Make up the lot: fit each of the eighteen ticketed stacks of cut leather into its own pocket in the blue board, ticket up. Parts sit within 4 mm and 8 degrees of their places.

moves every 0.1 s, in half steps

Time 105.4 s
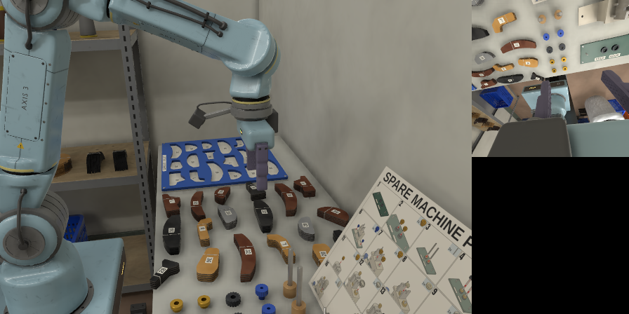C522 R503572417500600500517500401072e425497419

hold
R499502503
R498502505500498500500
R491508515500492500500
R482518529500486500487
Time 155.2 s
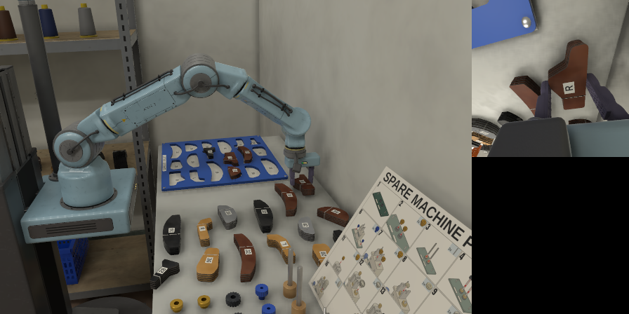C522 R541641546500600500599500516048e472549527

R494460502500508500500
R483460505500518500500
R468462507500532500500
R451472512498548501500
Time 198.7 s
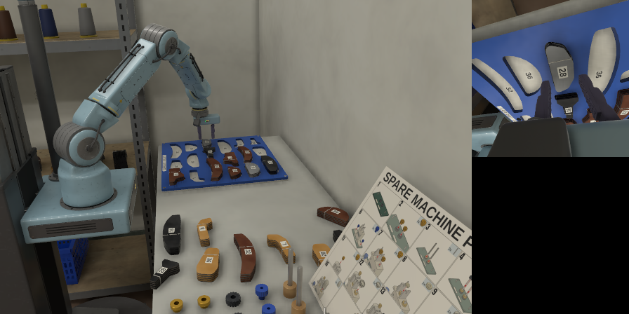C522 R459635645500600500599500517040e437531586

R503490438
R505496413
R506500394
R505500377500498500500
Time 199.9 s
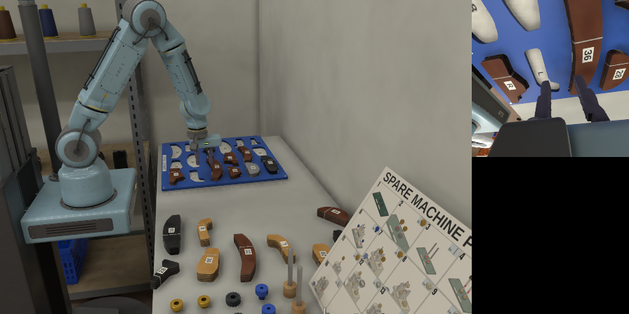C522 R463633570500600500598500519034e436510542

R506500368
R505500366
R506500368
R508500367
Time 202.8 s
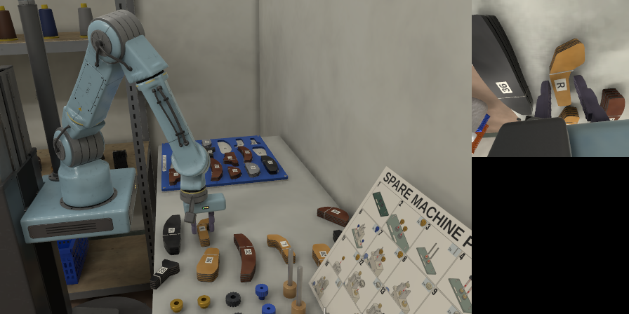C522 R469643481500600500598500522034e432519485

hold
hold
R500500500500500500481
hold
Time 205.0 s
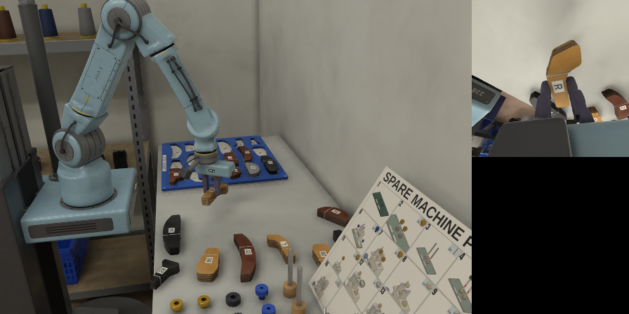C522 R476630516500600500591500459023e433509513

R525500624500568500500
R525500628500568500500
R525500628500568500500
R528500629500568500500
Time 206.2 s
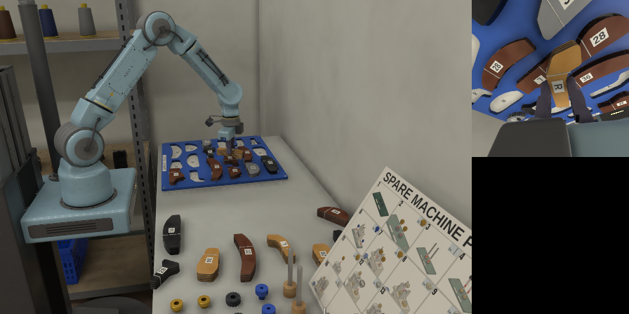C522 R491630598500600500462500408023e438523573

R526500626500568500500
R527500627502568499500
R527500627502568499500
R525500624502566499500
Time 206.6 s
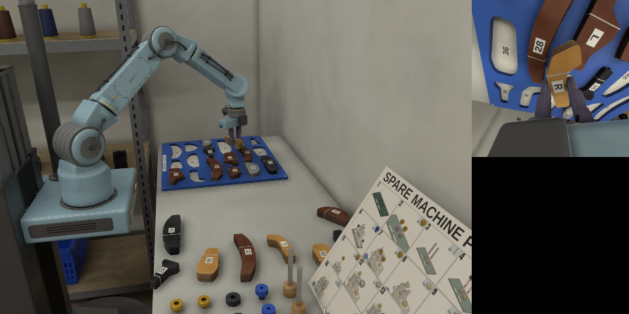C522 R497630625500600500422500438023e436536591

R523502614500562500500
R519504598500554500500
R516506576502542499500
R515508557502530499500
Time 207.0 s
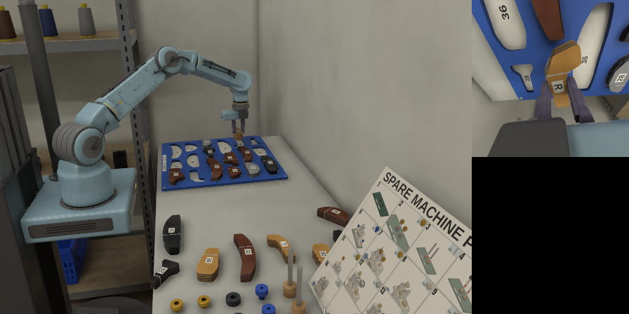C522 R500631648500600500403500474023e437553604

R511510532502520499500
R507512517500512500500
R502514506
R503520501
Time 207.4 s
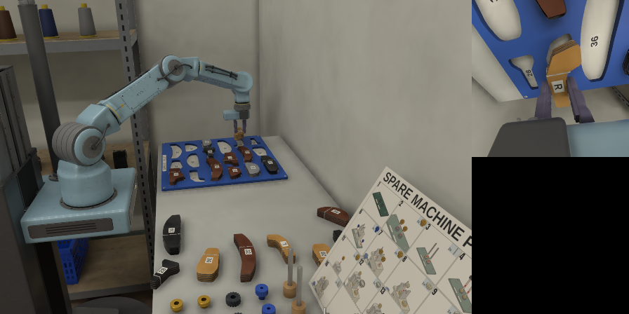C522 R502633653500600500401500484023e439560606

R502518499
R502512499
R499506498
R499504498
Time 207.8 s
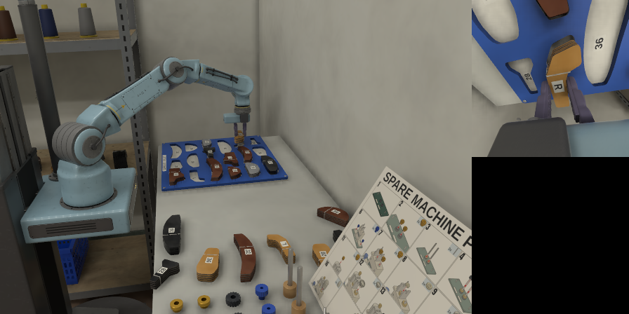C522 R502636653500600500401500484023e439561606

hold
hold
R500506500
R500514500500502500500
R499520498
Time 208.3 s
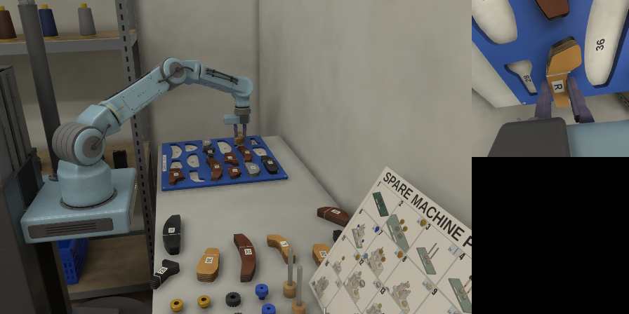C522 R502637652500600500401500484023e439562606

R499522498
R500518500
R501514502
hold
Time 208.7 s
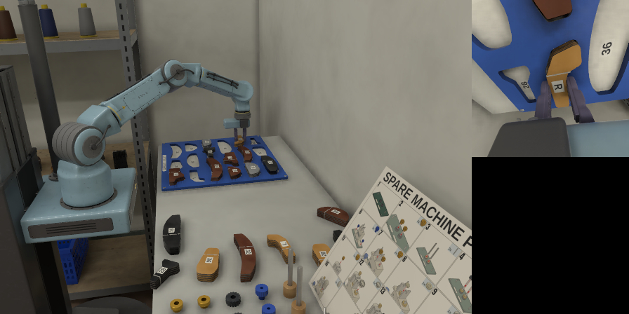C522 R502642652500600500401500485023e440564607

R500502500
hold
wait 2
R500502500500500500510
R500502500500500500506
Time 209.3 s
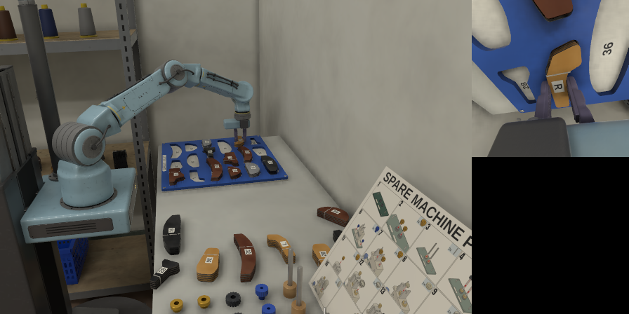C522 R502642652500600500401500485023e440564607

hold
hold
R502492499
R504482500
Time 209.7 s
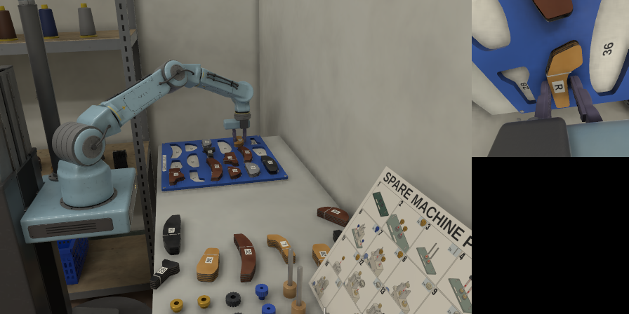C522 R502642652500600500401500485029e440564607

R504470498
R502462495
R503464481500500500504
R504478464
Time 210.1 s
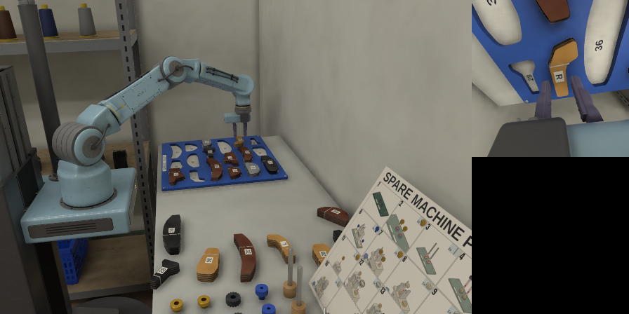C522 R502635651500600500401500485032e439560605

R507488439
R509496416500498500500
R513498395
R516500381
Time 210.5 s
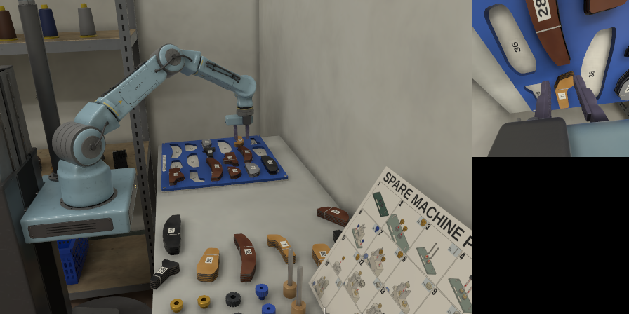C522 R505633634500600500401500484033e439548599

R516500372
R516500370500498500500
R514500373
R517500369
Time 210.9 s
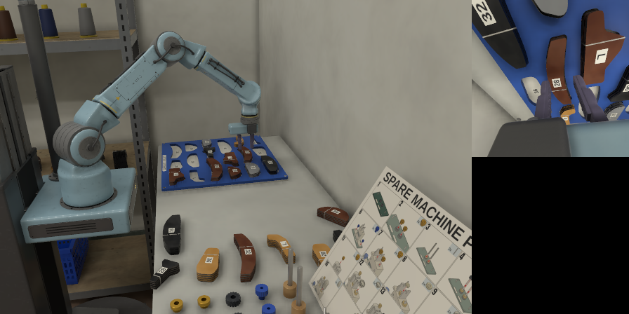C522 R508634606500600501402500483033e443538586

R517500368
R515500368
R516500372498498501500
R517500369
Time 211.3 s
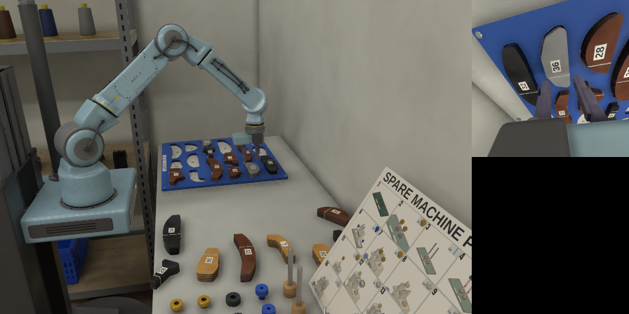C522 R511633581500600501402500483033e448532572

R517500368
R516498370
R516500370500498500500
R516500372
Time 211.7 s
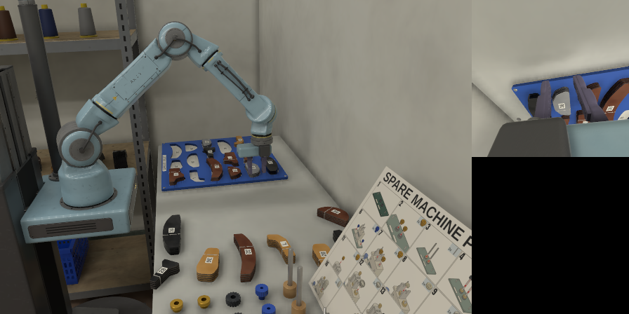C522 R515633553500600500402500481033e454529557

R516500370
R516500372
R516500370
R516500370500498500500
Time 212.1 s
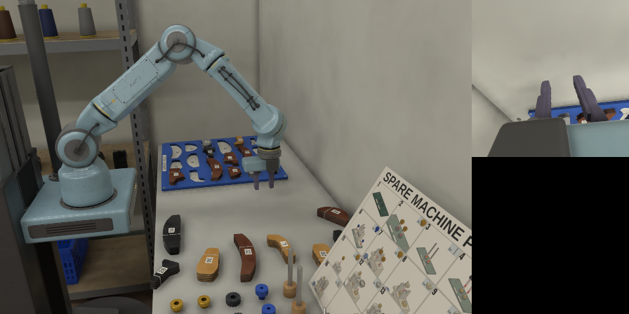C522 R520633521500600500402500481033e460531541

R515500368
R516500372
R516500372
R516500370498498501500
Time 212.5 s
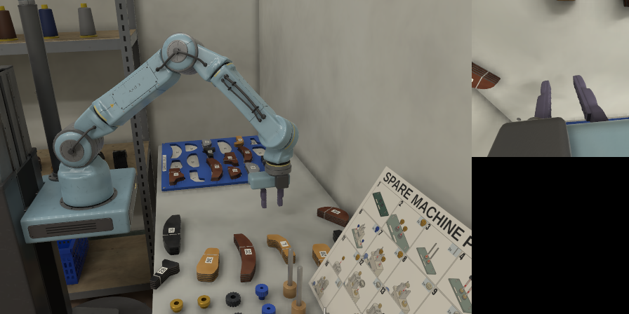C522 R523633493500600501402500480033e464536524

R513502375
R512502389
R512504413
R509506433
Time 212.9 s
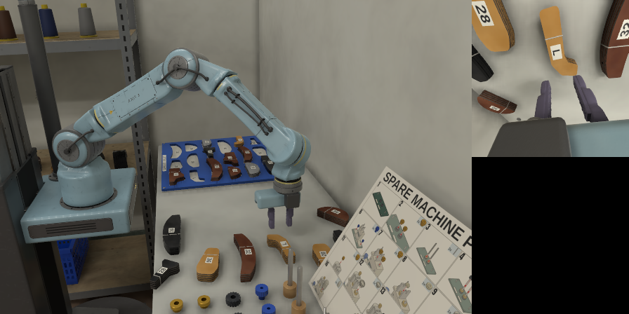C522 R526634469499600500402499479033e467543509

R506508456
R503508475
R502512488
R502516495
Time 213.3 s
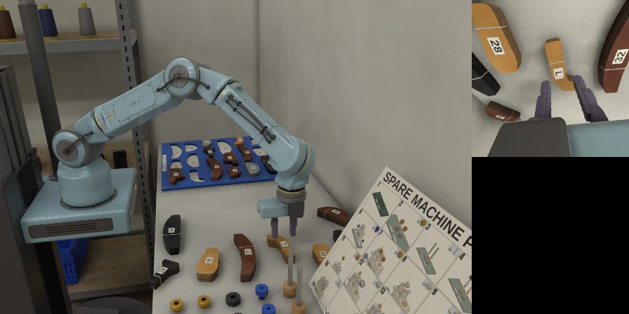C522 R527636463499600500402499479033e468547504

R499516498
R500512500
R501506502
hold
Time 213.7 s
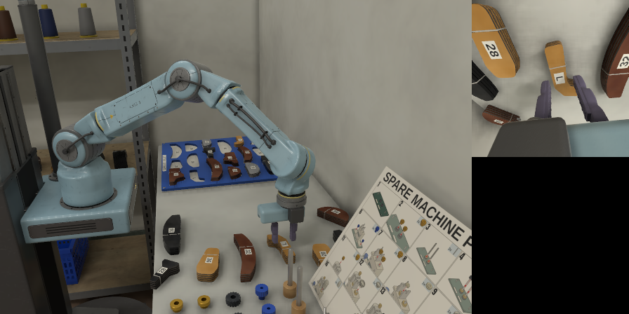C522 R527638463499600500402499479033e469549504

hold
hold
R500506500
R500512500
R500518500
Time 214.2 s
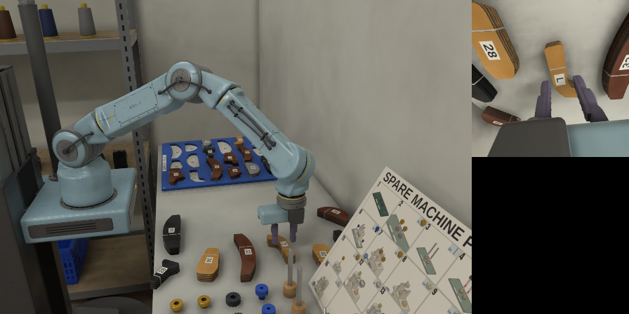C522 R528640463499600500402499479033e469549504

R500520500
R500516500
R500512500
hold
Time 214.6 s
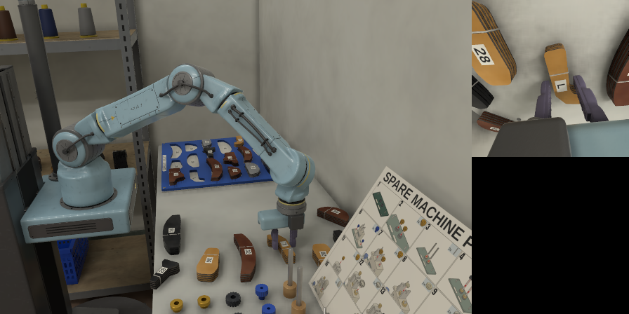C522 R528643463500600500402500479033e470551503

hold
R500500500500500500482
hold
hold
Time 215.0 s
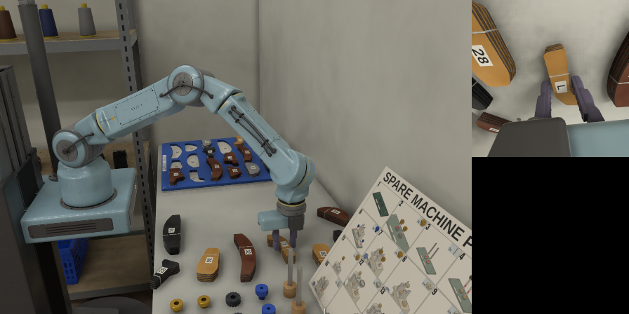C522 R528644463499600500402499479026e470551503

hold
hold
hold
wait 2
R500488500
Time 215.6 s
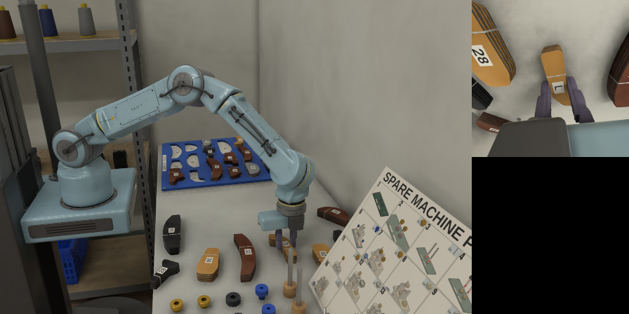C522 R528644463499600500402499479023e470551503

R498474501500498500500
R497462503500496500500
R495460509500494500500
R486460523500482500500
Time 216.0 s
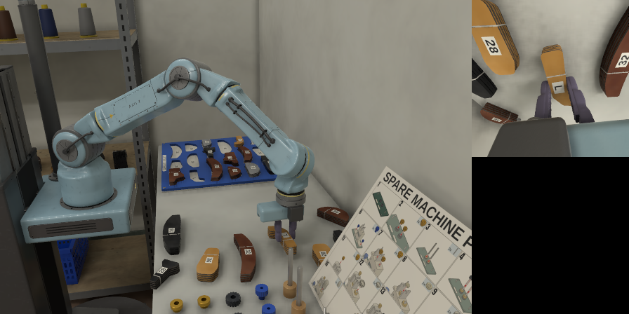C522 R527637464500600500403500476023e468547504

R475464539500468500500
R463472557500452500500
R451484574501438502500
R441494592501426502500
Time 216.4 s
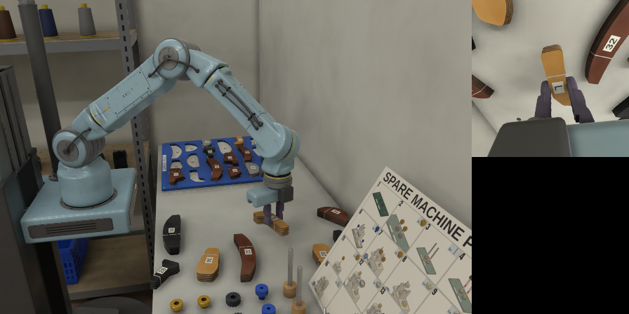C522 R519631475500600500417500445023e461534510

R434498601500418500500
R431498604500414500500
R430498607500412500500
R431500604500414500500
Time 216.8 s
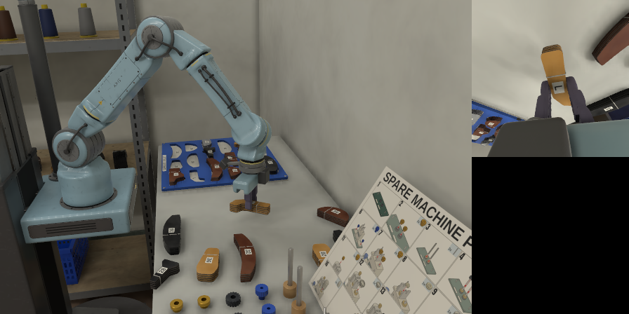C522 R506630495500600500458500409023e450521516

R431500604500414500500
R431500606501414502500
R433500604501414502500
R431500604500414500500
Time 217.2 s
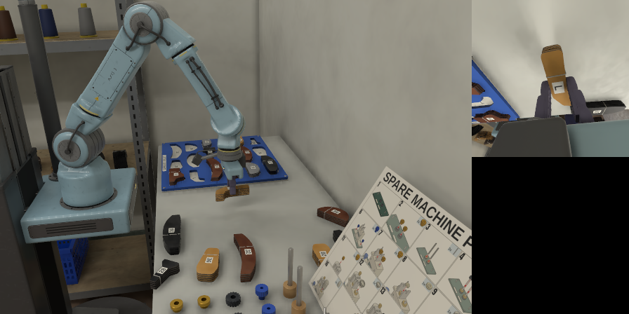C522 R491630517500600500522500402023e441513522

R431500604500414500500
R431500604500414500500
R431500604500412500500
R433500604500414500500
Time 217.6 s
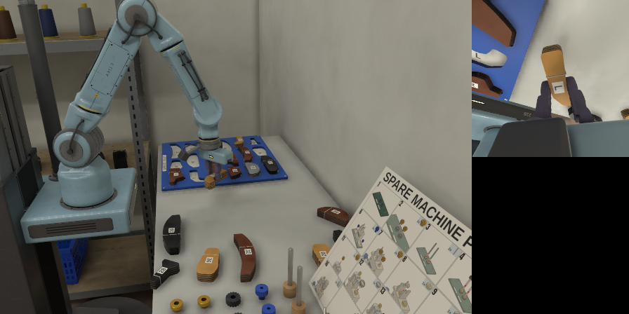C522 R475630540500600500577499437023e435509530

R434500603501416502500
R438500595501424502500
R447502580500434500500
R460506560500450500500
